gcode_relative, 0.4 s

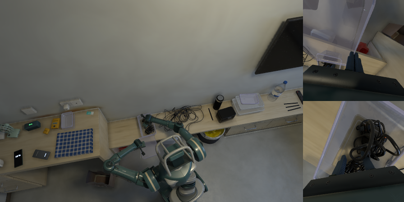R 587 -34 48, 13 12 -98, 42 -91 -6, 45. L 375 146 192, 14 -4 -99, 24 97 0, 1. Base. Camera -224 236 1998, 46 -21 -86, -51 -86 -7

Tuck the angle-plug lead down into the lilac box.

T1 G91 G1 X-4.4 Y-4.2 Z31.0 A0.0 B0.0 C0.0 S44.7
T2 G91 G1 X0.0 Y0.0 Z0.0 A0.0 B0.0 C0.0 S0.3
